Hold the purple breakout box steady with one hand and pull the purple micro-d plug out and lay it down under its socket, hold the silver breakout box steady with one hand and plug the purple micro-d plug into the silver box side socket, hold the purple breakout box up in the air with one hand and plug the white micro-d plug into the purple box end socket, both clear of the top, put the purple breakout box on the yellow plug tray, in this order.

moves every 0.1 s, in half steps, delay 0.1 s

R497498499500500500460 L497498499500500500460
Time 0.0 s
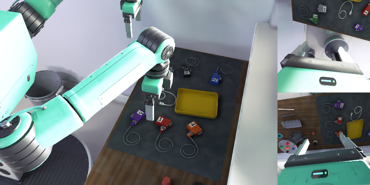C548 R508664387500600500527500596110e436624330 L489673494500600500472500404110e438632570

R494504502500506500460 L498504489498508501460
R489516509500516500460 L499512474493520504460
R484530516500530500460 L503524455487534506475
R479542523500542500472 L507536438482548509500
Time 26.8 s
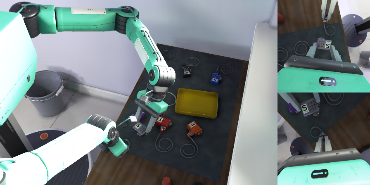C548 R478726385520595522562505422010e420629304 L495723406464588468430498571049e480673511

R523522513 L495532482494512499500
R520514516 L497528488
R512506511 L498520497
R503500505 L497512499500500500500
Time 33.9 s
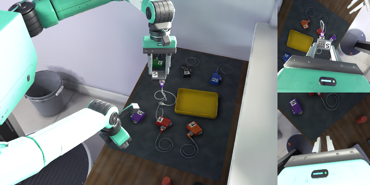C548 R480713384519597516564500423020e420621307 L513680439499596471400499497049e473647534

L540490596501458494500e466498557
L538500597500458493500e459496561
L533514596500458493500
L530526595498456494500
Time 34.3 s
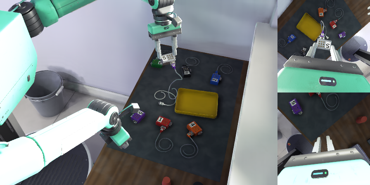C548 R480713384519597516564500423020e419621307 L523680462514595473407503463049e463646551

L524540590497458492500
L518554584496460493500
L507568575493458493500
L498578562493458493500
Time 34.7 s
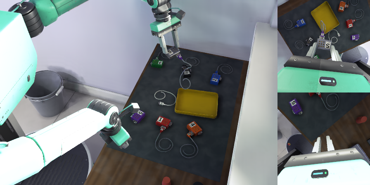C548 R480713384519597516564500423020e419621307 L527691479526593475423505437049e453652562

L488588547492460491500
L479594533492460491500e458522535
L470596520489460491500e464518526
L465594509487462492500
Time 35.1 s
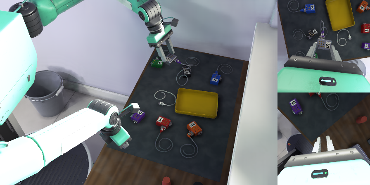C548 R480713384519597516564500423020e419621307 L524708487537590479442504419049e445656569

L466582499488468493500
L468570495491474494500
L473554492495484496500
L478538493
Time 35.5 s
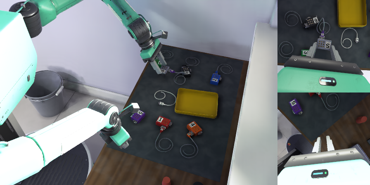C548 R480713384519597516564500423020e420621307 L518725487546587481461500408049e440660572

L487524494
L494514499
L499508498
L499506498
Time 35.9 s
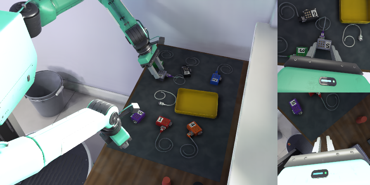C548 R480713384519597516564500423020e420621307 L516730486546587481462500408049e440662572

L499504498
L497504499
hold
hold
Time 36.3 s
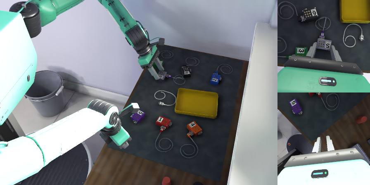C548 R480713384519597516564500423020e420621307 L516731486547586481462500408049e441663572

L497500499
L497500499498500501517
hold
hold
L499496498
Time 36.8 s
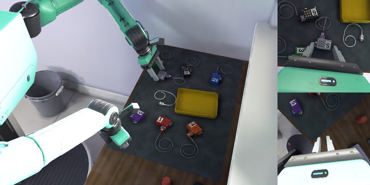C548 R480713384519597516564500423020e420621307 L516732486546587480462499408066e440663572

L498492497
L497472492501500502500
L497452481502500503472
L495446453506498513500
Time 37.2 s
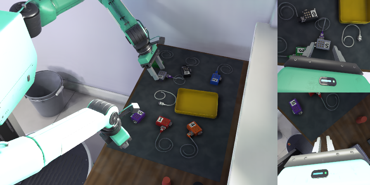C548 R480713384519597516564500423020e420621307 L516727485545587481462499408062e441662571

L491456425509498525500e579490438
L489470404512498533500e600486412
L488486395513498534500
L485504395513498534500
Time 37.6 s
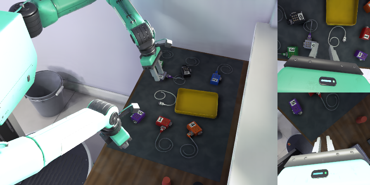C548 R480713384519597516564500423020e419621307 L514721470529595488463499407038e454660561

L487514401512498533500
L487524415512498528500
L489528433510498522500
L491528458507498517500
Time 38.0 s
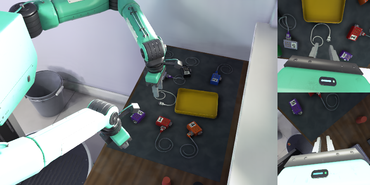C548 R480713384519597516564500423020e419621307 L512726449506600498465500406038e473662535

L494524477503498512500
L497514492502500506500
hold
hold
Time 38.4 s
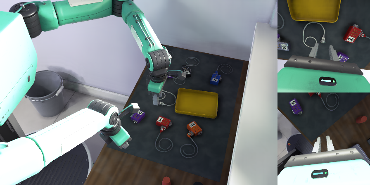C548 R480713384519597516564500423020e419621307 L512729446500600500466500406038e475664531

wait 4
L499498503
hold
L500498500
hold
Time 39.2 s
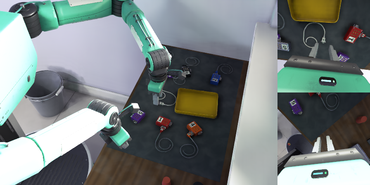C548 R480713384519597516564500423020e419621307 L512729446500600500466500406038e475664531

hold
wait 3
L497514502500502500487
L499530506e501506497
L499536506502502499500e501510494
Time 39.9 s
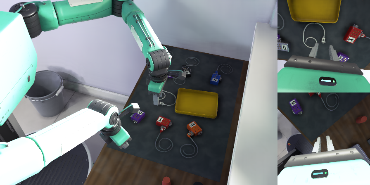C548 R480713384519597516564500423020e419621307 L512730446500600500465500406031e475664531

L499528503
L497518499
hold
hold
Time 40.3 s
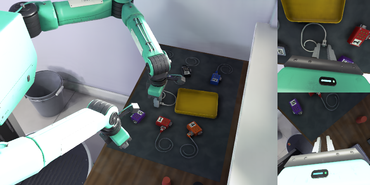C548 R479713384519597516564500423020e420621307 L512735447501600500464501407025e475666530

hold
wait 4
L496502501498500501500
L496498501498498501475
L496498501
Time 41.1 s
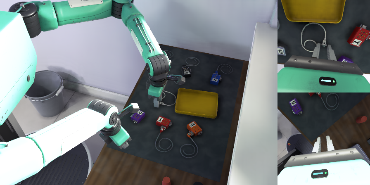C548 R480713384519597516564500423020e420621307 L512735447500600501465501406025e475666530

hold
hold
hold
hold
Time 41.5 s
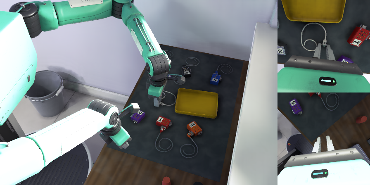C548 R480713384519597516564500423020e419621307 L512735447500600500465500406019e475666531

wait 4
R498492501512504499512 L497482499497504499500
R501484502522508500500 L496464498494510499500
R501476502531512499500 L497456495491524497500
R504472502536516500500 L497460492485536496500
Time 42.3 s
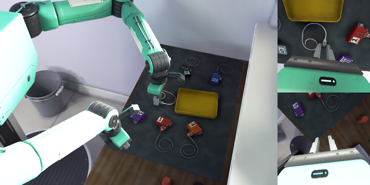C548 R480711385520595525561508421032e416624301 L512731447501600497460498408019e474664533

R506472506539516501500 L496460491478548493500
R508474509540516502500 L494456487475554488500e483492533
R508476512539514505500 L493456486476556485500e484492530
R508474512540514507500 L492454484475558483500e482496531
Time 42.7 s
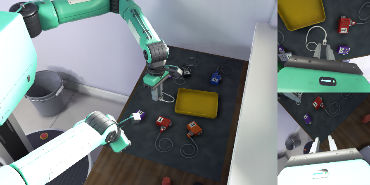C548 R482706386523585548552531420032e409634292 L511723445503598482431489429019e470663540

R509474511540512507500 L492456481475558481500
R509476513540512507500 L491458479476556478500
R508476516542510508500 L489458476476554475500
R510478515543510510500 L489460476477554472500
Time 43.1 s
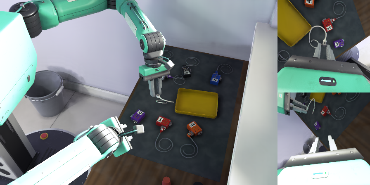C548 R484701388524572566544552427032e406642288 L510715441506594465409491460019e468663544

R510478515541508511500 L490462473477552469500
R509478518539508512500 L488462472476550468500
R509480521539506512500 L486462471477550465500e488506515
R509480521540504514500 L487462473477548462500e488504515
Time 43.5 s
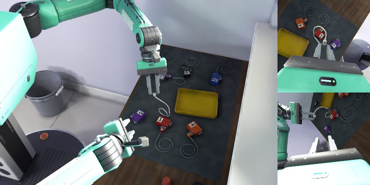C548 R486696392523549584533577446032e404660286 L507706435508584446401511501019e464665549

R508480519540504514500 L487464470478546459500
R507480522540502514500 L489466469478544457500
R507482522540502514500 L486466468479542454500
R506482523540500517500 L486468468479538454500
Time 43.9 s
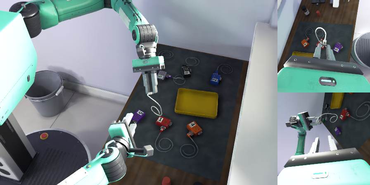C548 R489692396521525594523593470032e404675288 L505699429511571430414541529019e462667552

R506482523540498517500 L486468468480538451500
R507484524539496515500 L485468467481536450500
R505486526539494515500 L485468467480532448500e497516499
R505484526540494517500 L484470465479530447500e497518499
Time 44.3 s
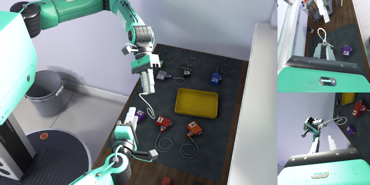C548 R490689401518500598512599498032e405689294 L502693422513556418444572541019e461671552

R503484527540492517500 L485472467481528446500e499520496
R502488525537492516500 L485474467483524449500
R501490523532492512500 L488478472486518457500
R499492517526492509500 L491484479489512469500
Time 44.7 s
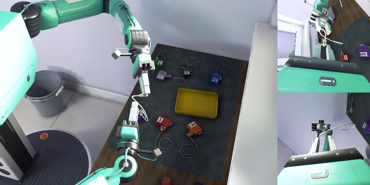C548 R491687406514478597500597522032e407699301 L500688415514541410479590538019e460674551

R498492511515496504500 L493492490493506483500
L495496496
R497496499500500500500
hold
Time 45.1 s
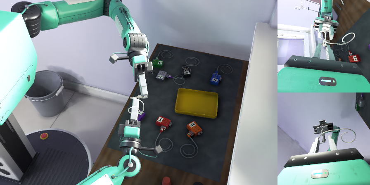C548 R492686408512467594495594534032e407705305 L499686413514534407495594534019e460676551

hold
hold
hold
hold
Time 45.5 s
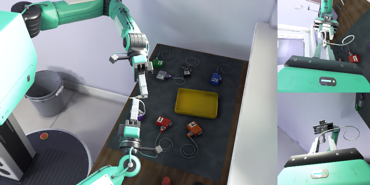C548 R492686408512467594495594534032e407705305 L499686413514534407494594534019e460676551

hold
hold
hold
L496498498
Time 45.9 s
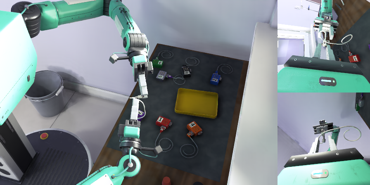C548 R492686408512467594495594533032e407705305 L499686413514534407494594534019e460676551

hold
hold
hold
hold
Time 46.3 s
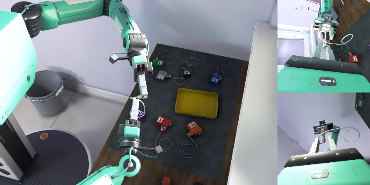C548 R492686408512467594495594533032e407705305 L499686413514534407494594534019e460676551

hold
hold
hold
hold
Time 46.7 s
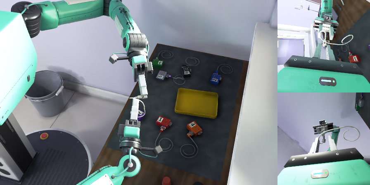C548 R492686408512467594495594533032e407705305 L499686413514534407494594534019e460676551

hold
hold
hold
hold
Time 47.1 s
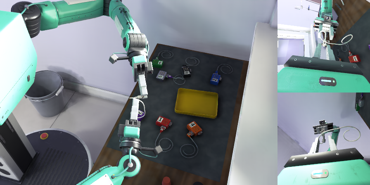C548 R492686408512467594495594533032e407705305 L499686413514534407494594534019e460676551

hold
hold
hold
R497502492499500488500 L497494499499502488500
R497504485498500475500 L497490499498504475500
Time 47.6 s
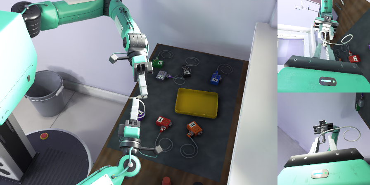C548 R492686407511467594498594533032e407705305 L499686413515534407497594533019e460676551

R497504478496502462500e507502507 L497486499498506461500
R502504474496502450500e509500511 L497484499497506449500
R509498474496502440500 L497482499496506440500
R517492482498502436500 L497480499497504437500
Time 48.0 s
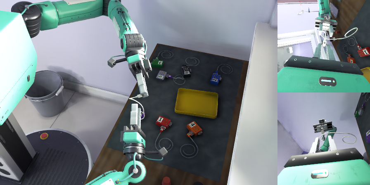C548 R492687403503468595525592531032e408705306 L499683413520527406526591531019e459677552

R521486498500502435500 L497478499498504436500
R517480515503502436500 L497480499500502435500
R509480525503502440500 L498482501502500438500
R503484527506502443500 L497482499503498443500
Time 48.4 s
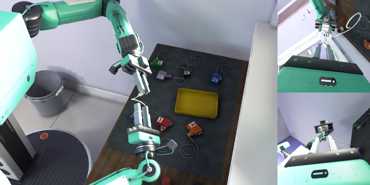C548 R496684403489469594564570530032e415706314 L499679413527515405565570530019e458679553

R499488524506502455500 L496482498501498454500
R497490517505502468500 L497488499499498467500
R496494508 L497494499501498483500
R497496502501500494500
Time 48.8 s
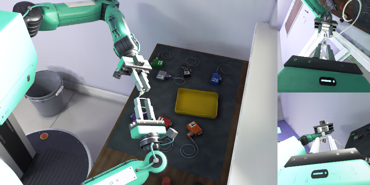C548 R497682408482470594582547531032e420706322 L499677413532507405582547531019e456684553

L496496498500500500500
hold
hold
hold
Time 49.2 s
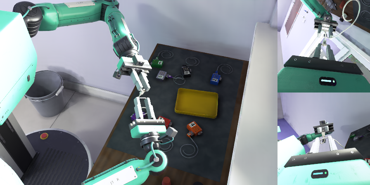C548 R497682408481470594583547531032e421706322 L499677413532507406583547531019e456685553

hold
hold
hold
R502494492498498501500
R507490488497498502500
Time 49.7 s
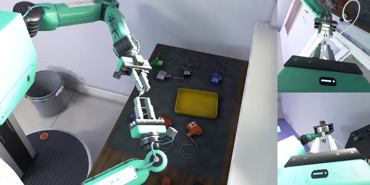C548 R497682408481470594583547532032e421706322 L499677413532507406582547531019e456685553

R511482491
R511476498500500500496
R506478508
R498488516500500500494
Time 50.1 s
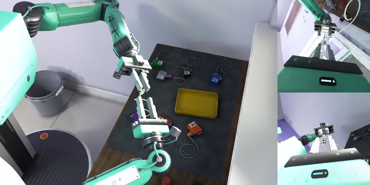C548 R499679407481471594582548532032e423704322 L499677413532507406582547531019e456685553

R491496516
R489502512
R486510507e498502497
R486514504e496504498
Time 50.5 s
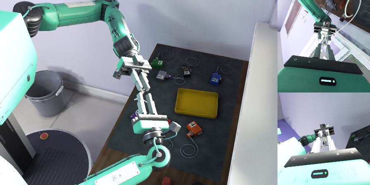C548 R498679410481471594582548532026e423704323 L498677413532507405582547531019e456685553

R490510499
R493506500
hold
hold
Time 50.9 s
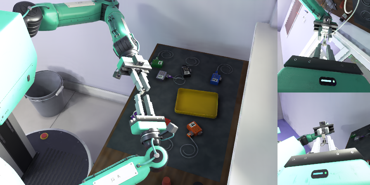C548 R497681410481471594582548532026e422705322 L498677413532507405582547531019e456685553

hold
hold
hold
hold
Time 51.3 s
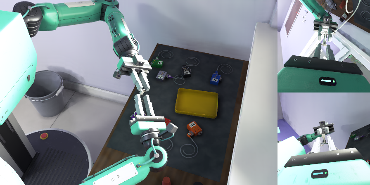C548 R497681410481471594582548532026e422705322 L499677413532507406582547531019e456685553

hold
hold
hold
hold
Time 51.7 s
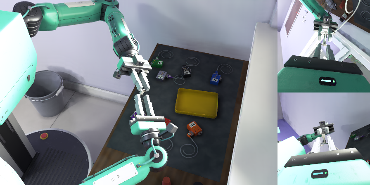C548 R497681410481471594582548532026e422705322 L499677413532507405582547531019e456685553

R496496508
R492494517497498499474
R493494514
R496496505500500500500
hold
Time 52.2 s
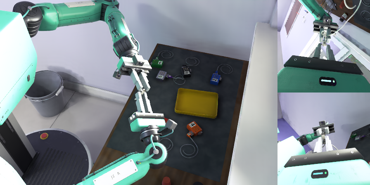C548 R496680413480473594582548532010e422704323 L498677413532507405582547531019e456685553

hold
hold
hold
hold
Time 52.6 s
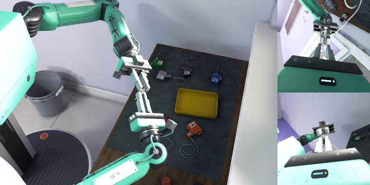C548 R496680413480472594582548532010e422705323 L499677413532507405582547531019e456685553

hold
hold
hold
hold
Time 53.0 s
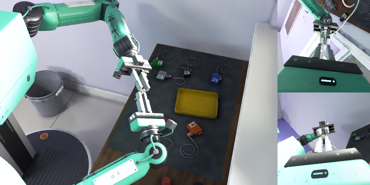C548 R496680413480472594582548532010e422705323 L499677413532507405582547531019e456685553

hold
hold
hold
hold
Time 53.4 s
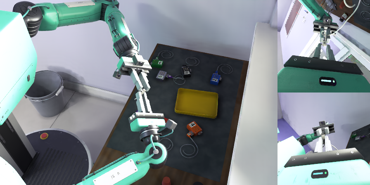C548 R496680413480472594582548532010e422705323 L499677413532507405582547531019e456685553

hold
hold
hold
hold
hold
